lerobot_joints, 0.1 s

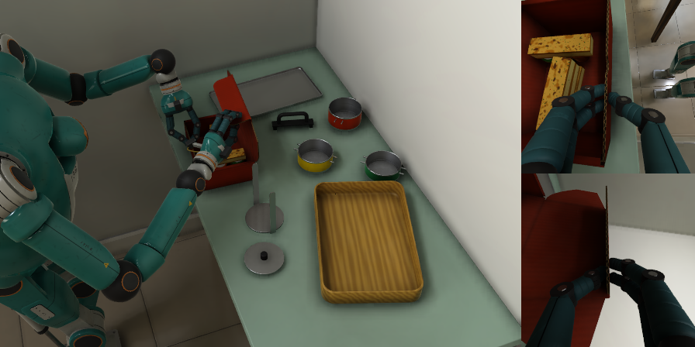R joints 40 24 -37 95 11 -4 15, 575 52 986, 68 72 14, -22 2 97, 0, tips 0 -8 144, 12 7 146, -12 7 146. L joints 32 32 -8 103 63 -95 28, 461 170 836, 12 -51 -85, -99 2 -16, 0, tips 0 7 145, 12 -8 147, -12 -7 146. Torso joints 473. Base. Camera 291 -1271 2151, 18 68 -71, 96 -28 -2
{"right_j1.pos": 39.9, "right_j2.pos": 23.5, "right_j3.pos": -37.0, "right_j4.pos": 95.0, "right_j5.pos": 11.3, "right_j6.pos": -4.1, "right_j7.pos": 14.6, "right_grip.pos": 0, "right_thumb_x.pos": 0.0, "right_thumb_y.pos": -7.6, "right_thumb_z.pos": 144.4, "right_index_x.pos": 11.5, "right_index_y.pos": 7.4, "right_index_z.pos": 146.0, "right_middle_x.pos": -11.5, "right_middle_y.pos": 6.8, "right_middle_z.pos": 146.0, "left_j1.pos": 32.2, "left_j2.pos": 32.3, "left_j3.pos": -8.0, "left_j4.pos": 103.5, "left_j5.pos": 62.7, "left_j6.pos": -94.5, "left_j7.pos": 28.1, "left_grip.pos": 0, "left_thumb_x.pos": 0.0, "left_thumb_y.pos": 7.0, "left_thumb_z.pos": 144.7, "left_index_x.pos": 11.5, "left_index_y.pos": -8.5, "left_index_z.pos": 146.9, "left_middle_x.pos": -11.5, "left_middle_y.pos": -6.7, "left_middle_z.pos": 145.9, "t1.pos": 472.7, "forward.pos": 0.0, "left.pos": 0.0, "turn_left.pos": 0.0}

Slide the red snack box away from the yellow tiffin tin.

{"right_j1.pos": 40.7, "right_j2.pos": 25.6, "right_j3.pos": -37.2, "right_j4.pos": 98.8, "right_j5.pos": 15.1, "right_j6.pos": -11.2, "right_j7.pos": 17.7, "right_grip.pos": 0, "right_thumb_x.pos": 0.0, "right_thumb_y.pos": -8.6, "right_thumb_z.pos": 144.4, "right_index_x.pos": 11.5, "right_index_y.pos": 8.4, "right_index_z.pos": 146.0, "right_middle_x.pos": -11.5, "right_middle_y.pos": 7.8, "right_middle_z.pos": 146.0, "left_j1.pos": 32.4, "left_j2.pos": 32.5, "left_j3.pos": -7.9, "left_j4.pos": 103.5, "left_j5.pos": 62.9, "left_j6.pos": -94.8, "left_j7.pos": 28.0, "left_grip.pos": 0, "left_thumb_x.pos": 0.0, "left_thumb_y.pos": 8.0, "left_thumb_z.pos": 144.7, "left_index_x.pos": 11.5, "left_index_y.pos": -9.4, "left_index_z.pos": 146.9, "left_middle_x.pos": -11.5, "left_middle_y.pos": -7.7, "left_middle_z.pos": 145.9, "t1.pos": 472.4, "forward.pos": -0.1, "left.pos": 0.1, "turn_left.pos": 0.0}
